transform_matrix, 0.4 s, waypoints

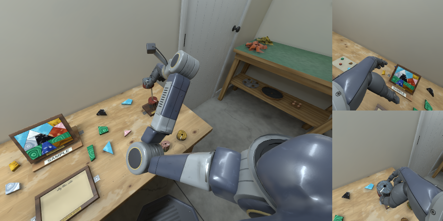R 575 -128 1067, 32 55 -77, 88 -47 3, 29, tips 15 16 124, 16 75 125, 6 45 63, -10 43 56, -22 42 51. L 361 422 1086, 66 -38 -64, -50 -87 0, 96, tips 15 12 123, 21 -106 124, 4 -106 125, -13 -107 122, -28 -104 102. Base. Head -21 48. Camera 106 -27 1395, 62 -24 -74, -36 -93 0
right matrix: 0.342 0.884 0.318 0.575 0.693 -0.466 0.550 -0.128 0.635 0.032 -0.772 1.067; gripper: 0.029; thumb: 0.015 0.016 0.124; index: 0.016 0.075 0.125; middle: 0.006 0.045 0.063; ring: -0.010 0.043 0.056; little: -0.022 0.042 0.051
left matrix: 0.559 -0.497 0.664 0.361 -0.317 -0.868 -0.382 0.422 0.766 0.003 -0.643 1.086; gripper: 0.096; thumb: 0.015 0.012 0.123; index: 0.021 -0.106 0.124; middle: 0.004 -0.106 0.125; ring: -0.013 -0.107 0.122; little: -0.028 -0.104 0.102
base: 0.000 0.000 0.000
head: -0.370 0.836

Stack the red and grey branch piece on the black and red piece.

right matrix: 0.005 0.997 0.074 0.603 0.792 -0.049 0.608 -0.138 0.610 0.055 -0.790 1.077; gripper: 0.013; thumb: 0.017 0.036 0.120; index: 0.018 0.055 0.120; little: -0.021 0.041 0.051
left matrix: 0.560 -0.497 0.663 0.361 -0.318 -0.868 -0.381 0.422 0.765 0.002 -0.644 1.086
